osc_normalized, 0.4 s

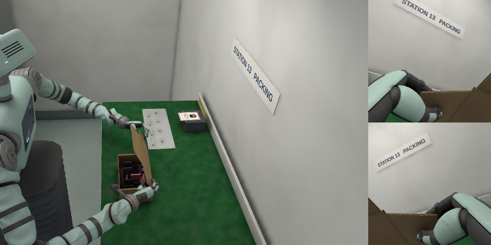R 529 -146 161, 27 92 -28, 94 -19 27, 12, tips 13 27 105, 18 51 105, 4 51 105. L 526 137 161, 28 -92 -27, -94 -20 -27, 11, tips 13 -26 105, 17 -51 105, 3 -49 106. Base. Camera 399 -1019 1123, 21 78 -59, 98 -19 11

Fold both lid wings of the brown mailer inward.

[-0.001, 0.039, -0.004, 0.000, 0.000, 0.000, 0.89, 0.000, -0.026, 0.000, 0.000, -0.042, 0.001, -0.006, -0.036, 0.001, 0.002, -0.037, 0.000, 0.000, 0.000, 0.000, 1.00, 0.000, -0.004, 0.001, 0.000, 0.035, 0.001, 0.000, 0.026, -0.005, 0.000, 0.000, 0.000]
